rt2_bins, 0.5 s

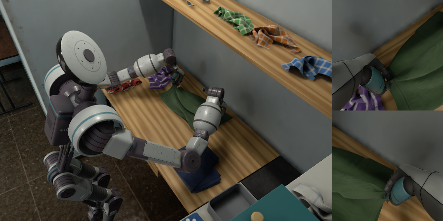R 843 -154 909, -25 0 -97, 97 -2 -25, 0, tips 21 52 151, 30 71 154, 5 70 154. L 804 267 903, -32 1 -95, -95 2 32, 0, tips 23 -50 152, 30 -69 154, 7 -66 152. Base. Camera -124 -1005 2212, 39 58 -71, 84 -54 2

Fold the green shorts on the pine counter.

0 159 128 104 129 135 128 255 128 128 128 128 128 128 128 128 128 149 128 110 128 138 128 255 128 128 128 128 128 128 128 128 128 128 128 128
